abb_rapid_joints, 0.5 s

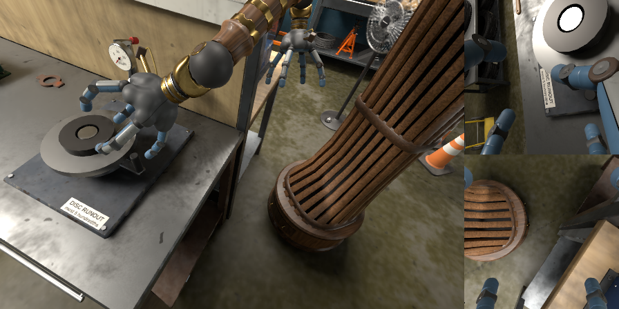R joints 90 71 -121 145 64 -61 114, 379 -179 1074, 10 49 -86, 57 -74 -35, 195, tips 0 -110 179, 109 0 179, 0 109 179, -109 0 179. L joints -41 94 122 70 -41 -37 -3, 1011 11 1163, 75 -26 -61, -37 -93 -7, 77, tips 0 30 179, 67 0 179, 0 -67 179, -110 0 179. Torso joints 537. Camera 917 459 1559, -28 -57 -77, -94 34 9
T_ROB_R: MoveAbsJ [90.4,71.0,-121.1,145.5,63.8,-60.8,114.4], vmax, fine, tool0;
T_ROB_R: g_MoveTo 195.4;
T_ROB_R: Set_thumb [0.0,-109.6,178.9];
T_ROB_R: Set_index [109.4,0.0,179.0];
T_ROB_R: Set_middle [0.0,109.4,179.0];
T_ROB_R: Set_ring [-109.4,0.0,179.0];
T_ROB_L: MoveAbsJ [-41.2,93.8,121.6,70.3,-41.3,-37.1,-3.4], vmax, fine, tool0;
T_ROB_L: g_MoveTo 77.4;
T_ROB_L: Set_thumb [0.0,29.7,179.0];
T_ROB_L: Set_index [67.2,0.0,179.1];
T_ROB_L: Set_middle [0.0,-67.2,179.1];
T_ROB_L: Set_ring [-109.8,0.0,178.8];
Set_torso [536.5];

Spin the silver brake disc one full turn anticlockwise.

T_ROB_R: MoveAbsJ [90.6,70.8,-121.4,145.3,63.6,-60.9,114.2], vmax, fine, tool0;
T_ROB_L: MoveAbsJ [-32.7,87.9,121.9,44.0,-44.7,-20.9,11.7], vmax, fine, tool0;
T_ROB_L: g_MoveTo 77.5;
T_ROB_L: Set_thumb [0.0,29.6,179.0];
T_ROB_L: Set_index [67.3,0.0,179.0];
T_ROB_L: Set_middle [0.0,-67.3,179.0];
Set_torso [538.7];
